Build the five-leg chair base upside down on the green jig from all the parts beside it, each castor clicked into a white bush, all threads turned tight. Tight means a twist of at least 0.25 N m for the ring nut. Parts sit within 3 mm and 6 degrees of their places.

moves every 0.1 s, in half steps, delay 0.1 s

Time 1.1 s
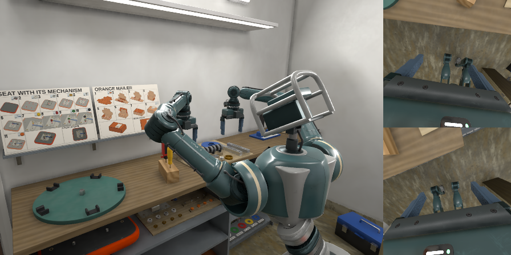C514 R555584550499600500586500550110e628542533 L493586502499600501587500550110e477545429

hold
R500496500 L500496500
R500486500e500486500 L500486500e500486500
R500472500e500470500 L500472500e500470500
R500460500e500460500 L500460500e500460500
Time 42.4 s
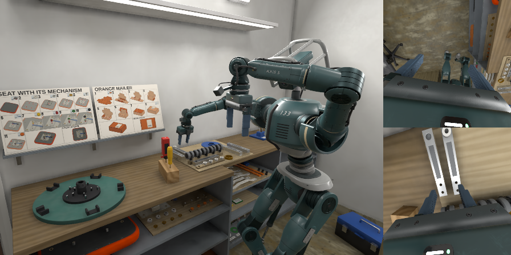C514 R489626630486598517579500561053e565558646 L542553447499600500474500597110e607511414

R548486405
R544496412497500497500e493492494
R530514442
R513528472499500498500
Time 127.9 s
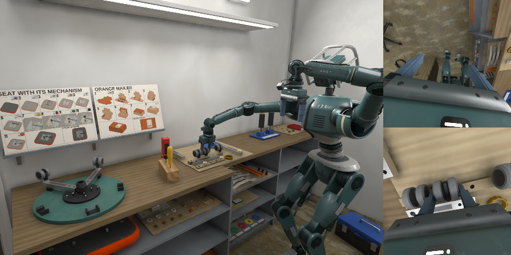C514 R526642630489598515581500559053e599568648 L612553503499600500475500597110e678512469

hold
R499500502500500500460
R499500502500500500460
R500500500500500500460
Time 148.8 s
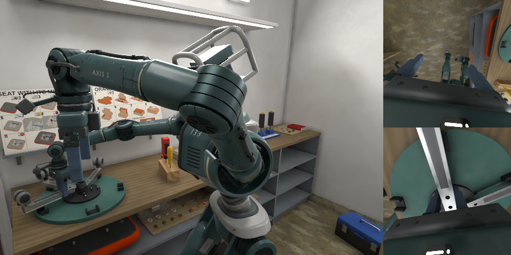C514 R355641488500600499418500557030e426570510 L442553368499600500473500596110e509511336

hold
R505502505
R510508511499502502500
R508508510
R503504503
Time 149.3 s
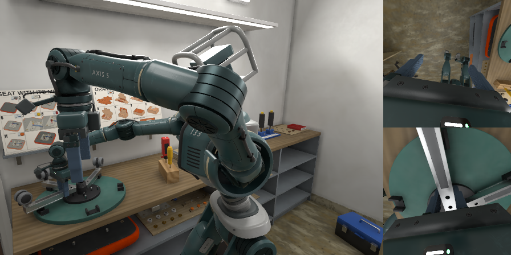C514 R356642489499600500418500558030e426570513 L442553368499600500473500596110e509511336

R498504499
R498506499
R500510500
R501512498
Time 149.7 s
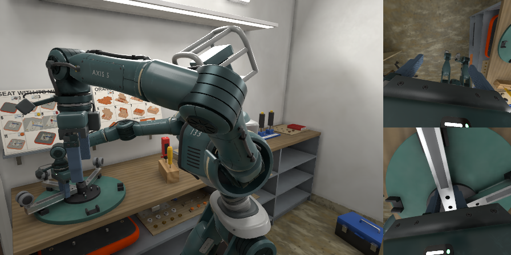C514 R357644490500600500418500558030e426571513 L442553368499600500473500596110e509511336

R499510498
hold
hold
R499506498
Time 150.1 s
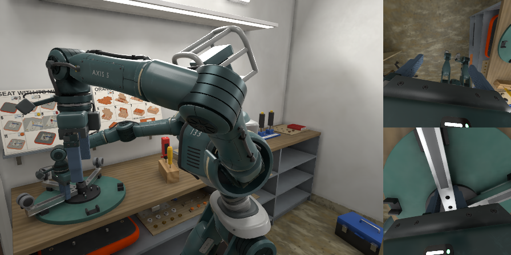C514 R357646490500600500418500558030e426572513 L442553368499600500473500596110e509511336

R499516498
R499514498
hold
hold
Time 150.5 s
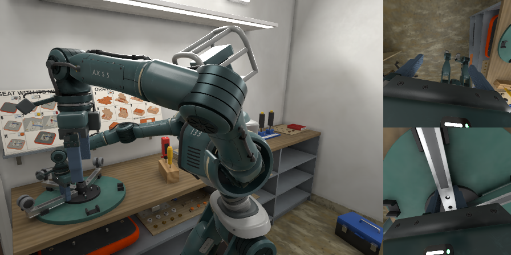C514 R357648490500600500418500558030e426574511 L442553368499600500473500596110e509511336

R499504498500500500513
hold
hold
hold
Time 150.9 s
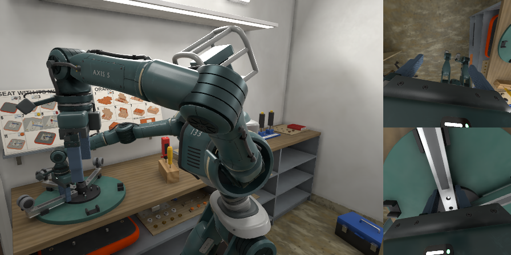C514 R357648489500600500418500558042e426574511 L442553368499600500473500596110e509511336

R499494504
R499480504
R501462504500502500500e501472521
R506444510500506500500e498456531
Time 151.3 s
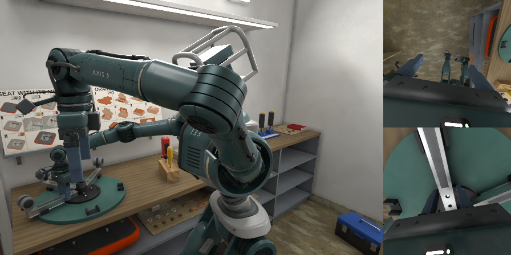C514 R357644490500600500419500558043e426571513 L442553368499600500473500596110e509511336

R516440525500518500500e508454556
R531448549500536500500
R541460571500550500500
R547466582500558500500
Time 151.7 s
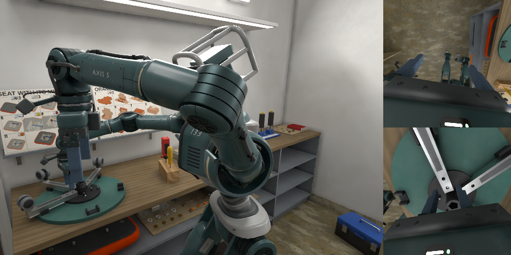C514 R361633497499600500432499573043e428564524 L442553368499600500473500596110e509511336

R549468583498562499500
R549470583500562500500
R550472585501562498500
R550472585501562498500e555484566
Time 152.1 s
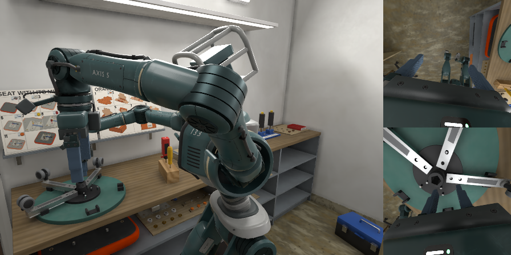C514 R372626516499600500472500596043e439559545 L442553368499600500473500596110e509511336

R550470585500562500500e558484563
R550470585500562500500
R547472582500560500500
R546472578501558498500
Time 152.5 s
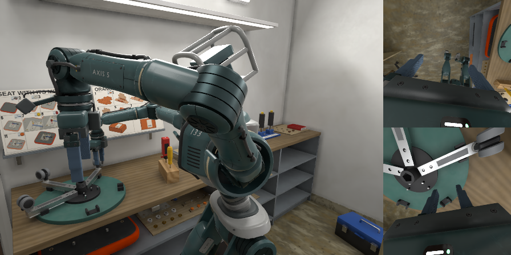C514 R383620535499600500519500598043e452556559 L442553368499600500473500596110e509511336

R539476566501550498500
R527484546500534500500
R514492524500518500500
R504498509
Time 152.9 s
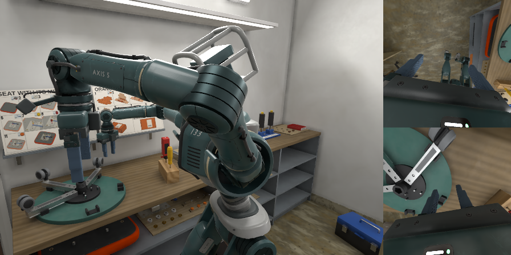C514 R391615548499600500549500587043e463558567 L442553368499600500473500596110e509511336

R499500502
hold
R500500500500500500500
B498499500
B492497500
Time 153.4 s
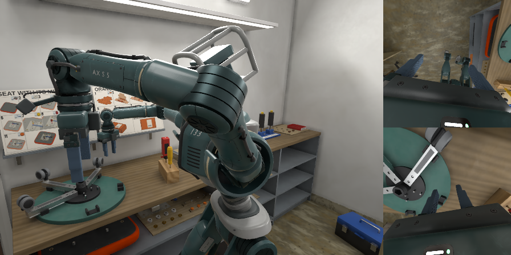C514 R391615548500600500550500586043e464558567 L442553368499600500473500596110e509511336

B483493499
B473489499
B464486499
B457483499
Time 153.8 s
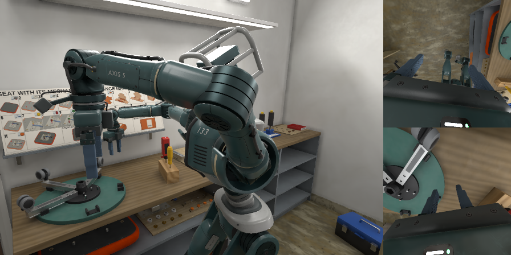C514 R398615554500600500551500586043e470558572 L449553374500600500473500596110e515511340

B451481498
B445479498
B441477498
B439476498
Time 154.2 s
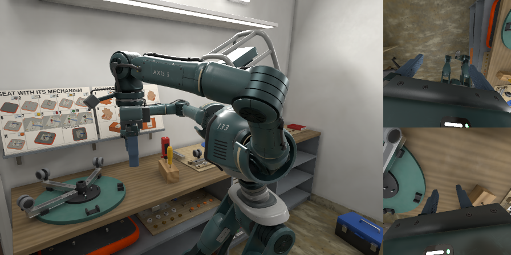C514 R418615570500600500551500586043e489558586 L468553389500600500473500596110e532511354

B439476498
B439476498
B441476498
B443477498
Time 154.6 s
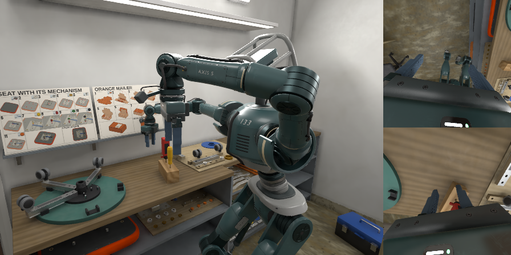C514 R442615589500600500552500586043e513558605 L491553408499600500474500597110e555511372

B447479498
B453482498
B459484499
B467487499
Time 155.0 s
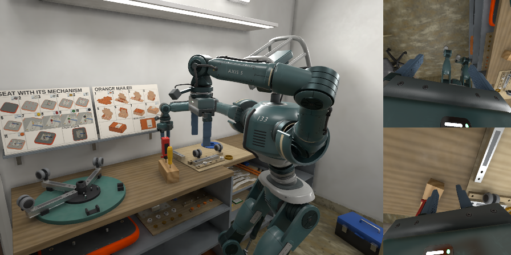C514 R462615604499600500552500585043e534558620 L510553423499600499474500597110e574511388

B476490499
B484494499
hold
hold
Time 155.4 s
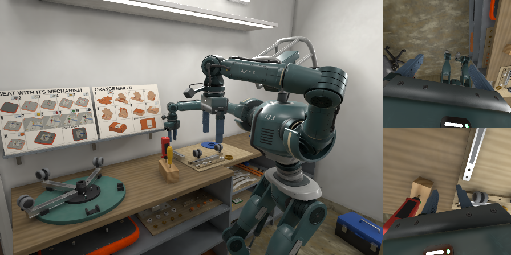C514 R471615611499600500552500585043e544558628 L519553429499600499475500597110e584511395

hold
hold
hold
hold
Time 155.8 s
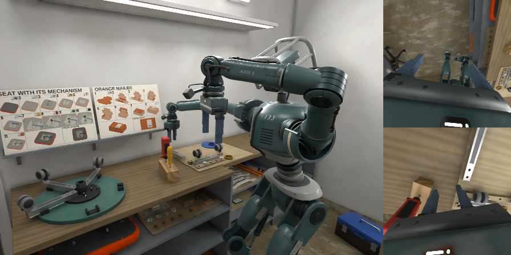C514 R471615610500600500552500585043e544558628 L518553429499600500475500597110e584511395

hold
R507512514500508500500
R517526531500516500500
R527544555500526500500
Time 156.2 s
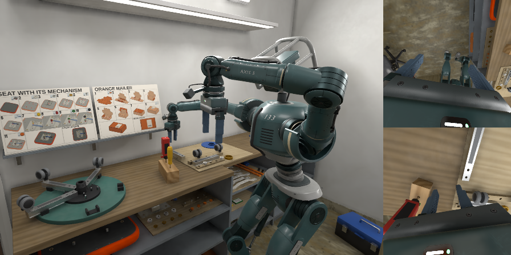C514 R472617613500600500556500583043e545558628 L518553429499600500475500597110e584511395

R535558571500536500500
R537568574500538500500
R532570566500534500500
R520560540500522500500
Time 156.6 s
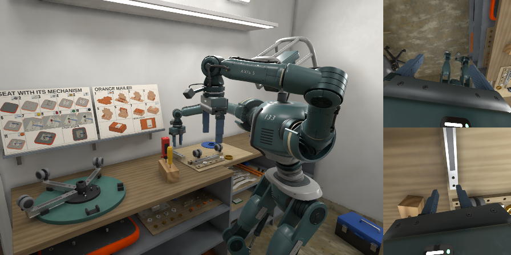C514 R479630627500600500575500566043e552561632 L518553429499600500475500597110e584511395

R510546517
R501524502
hold
R500500500500500500500
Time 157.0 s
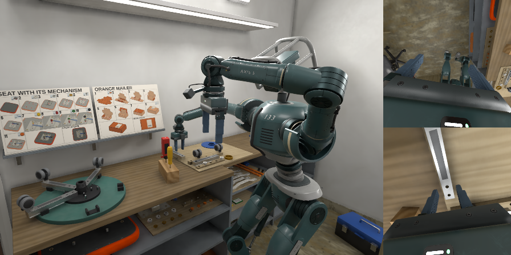C514 R481639631500600500579500561043e553562632 L518553429499600500475500597110e584511395

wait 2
R500514500
R498530499
R498542499
R498546499
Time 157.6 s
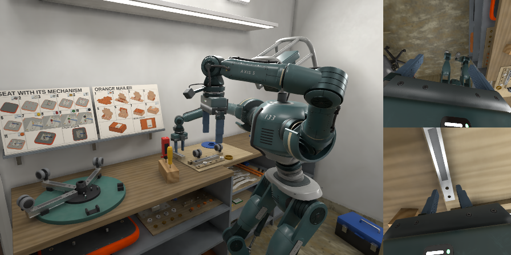C514 R481642631500600500579500561043e552562632 L518553429499600500475500597110e584511395

R500540500
R500530500
R500518500
hold
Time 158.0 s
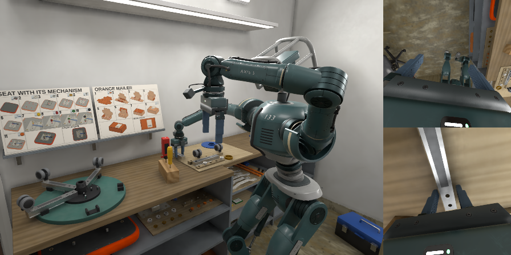C514 R481651631500600500579500561043e549564630 L518553429499600500475500597110e584511395

hold
hold
R500498500500502500460
R500500500500502500460
R500500500500500500462
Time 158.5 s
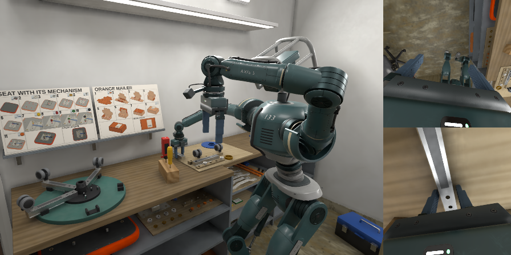C514 R480651631500600500580500561038e549564630 L518553429499600500475500597110e584511395

hold
hold
hold
R500490500
R500474500
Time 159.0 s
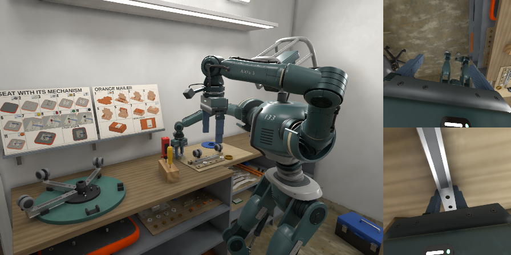C514 R481651631500600500580500560030e549564630 L518553429499600500475500597110e584511395

R504464507
R514464518
R515484521
R507516512
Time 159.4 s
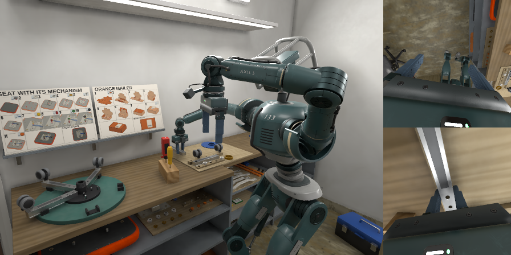C514 R483644634500600500580500560030e552563632 L518553429499600500475500597110e584511395

R501526504
R500514500
hold
hold
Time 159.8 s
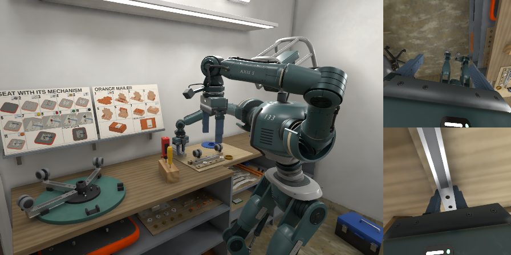C514 R483648635500600500580500561030e552563632 L518553429499600500475500597110e584511395

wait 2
R500504500
R500510500
R500514500
R500512500
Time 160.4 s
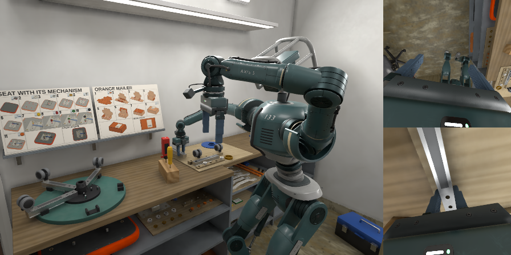C514 R483649635500600500580500561030e552563631 L518553429499600500475500597110e584511395

R500506500
hold
hold
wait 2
R500502500500500500513
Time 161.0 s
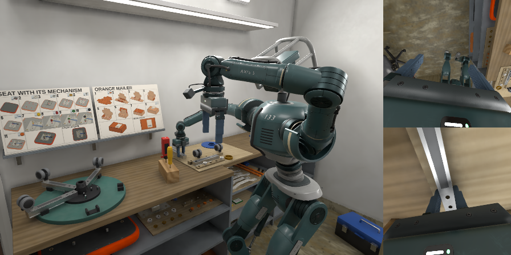C514 R483651634500600500580500561030e551564631 L518553429499600500475500597110e584511395

hold
hold
hold
R500492500
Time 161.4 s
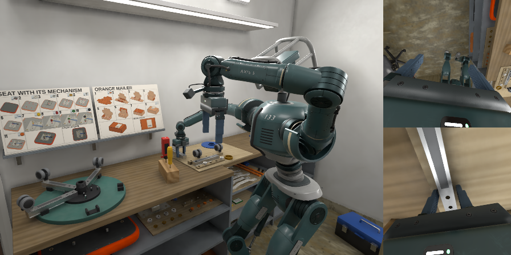C514 R483651634500600500580500561043e551564631 L518553429499600500475500597110e584511395

R500478500
R501462498
R503446490
R511446474502500501500
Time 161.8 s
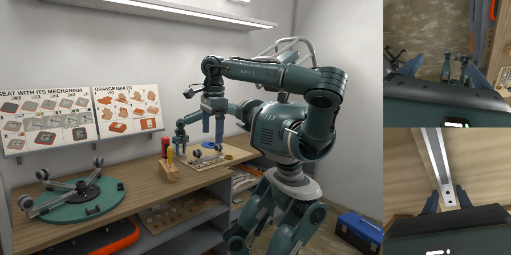C514 R483645634500600500580500561043e553563632 L518553429499600500475500597110e584511395

R524458446505500503500
R532470426507500504500
R536480416505500503500
R538488411505500505500e524506504
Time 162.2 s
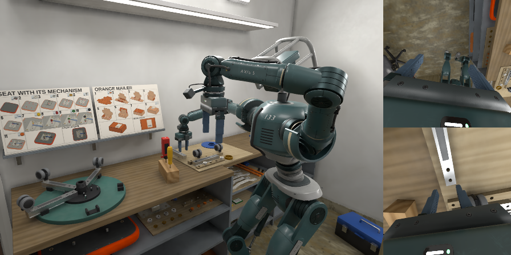C514 R489636621497600504580500561043e561562635 L518553429499600500475500597110e584511395

R538488409507500506500e516506502
R538486411507500504500e504502499
R538486411505500503500e493498496
R537490413505500505500e483498495
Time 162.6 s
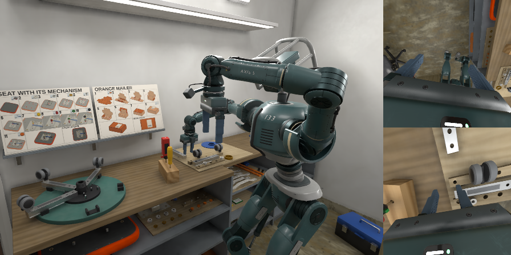C514 R497633601493599509580500561043e564563635 L518553429499600500475500597110e584512396

R537488415507500506500
R530490431505500503500
R520494454
R511498474500500500500
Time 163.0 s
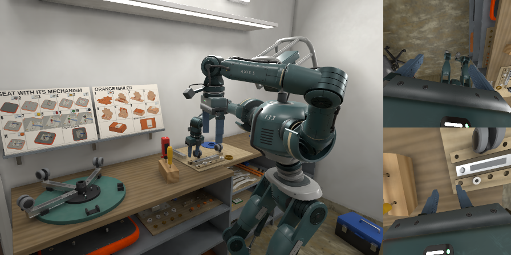C514 R505631585490599514579500561043e559562634 L518553429499600500475500597110e584511395

R504498491
R501500498500500500500
hold
hold
R500500500
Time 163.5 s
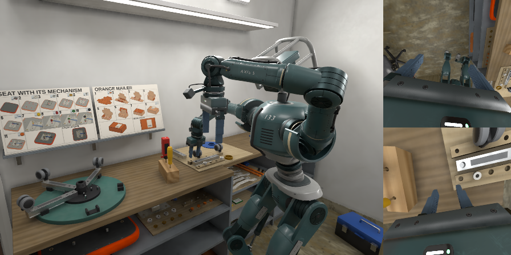C514 R505631583489598514580500561043e557562633 L518553429499600500475500597110e584511395

hold
B492496500
B478489500
B465482500
B459479501
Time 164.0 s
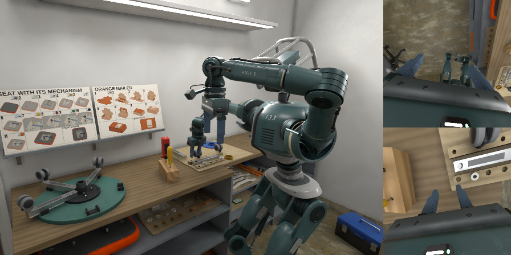C514 R508631585490598514579499561043e560562636 L521554431500600500475500597110e588511398

B460480501
B469485500
B483492500
hold
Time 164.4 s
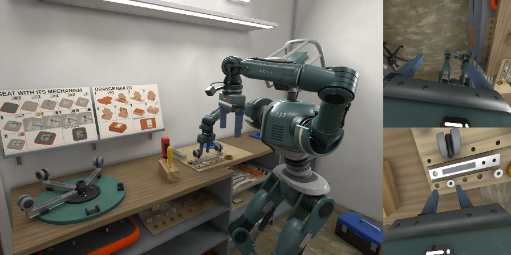C514 R523631598489599513579500561043e574562649 L536553445499600499475500597110e602511411

hold
hold
hold
hold
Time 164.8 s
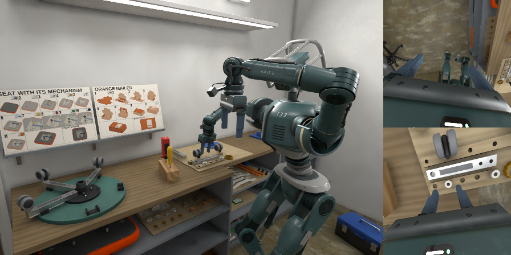C514 R523631598490598514579500561043e575562649 L536553445499600500474500597110e603511412

hold
R500500500502500501495
R499502502505500503500
R499508504510500509500
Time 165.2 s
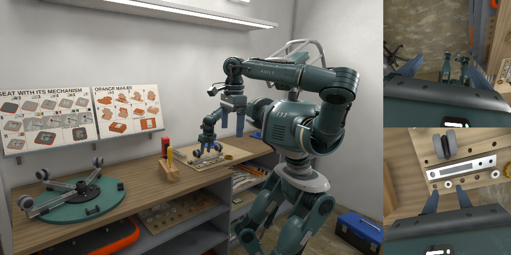C514 R523631599489598514579500561038e575562649 L536553445499600500474500597110e603511412

R498522506517500513500
R498534506521500516500
R497534503
R500524500503500503500
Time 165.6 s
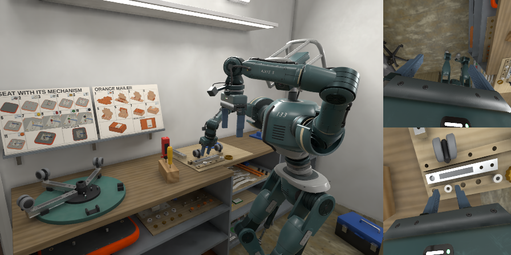C514 R523636600481595526579500561038e571563648 L536553445499600500474500597110e603511412

R500514500
hold
R500500500
hold
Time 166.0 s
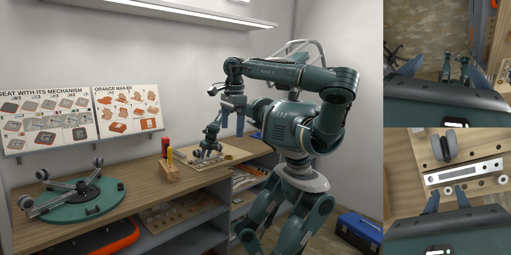C514 R523639600479594527579500561038e569563647 L536553445499600500474500597110e603511412

hold
R498516499
R498536499
R500542500
R500536500
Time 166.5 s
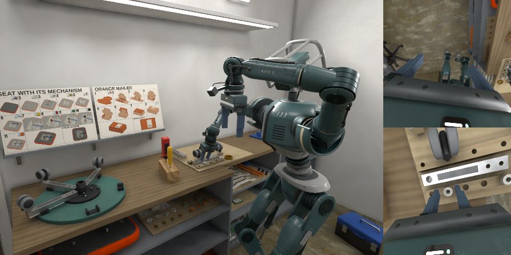C514 R523644600479594527580500561038e568564647 L536553445499600500474500597110e603511412

R500522500
hold
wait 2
R500500500500500500462
hold
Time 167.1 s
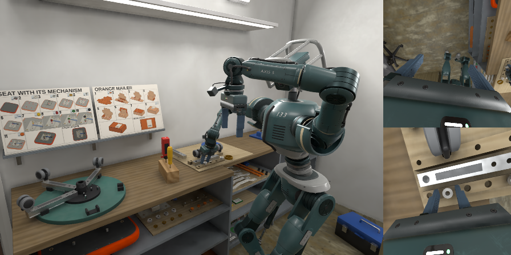C514 R523648600479594527579500561038e566565646 L536553445499600500474500597110e603511412

hold
hold
hold
hold
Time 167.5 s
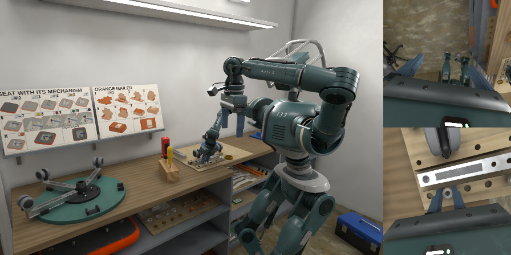C514 R523648600479594527580500561024e566565646 L536553445499600500474500597110e603511412

R500490500
R500474500
R498456499
R495440503502500501500
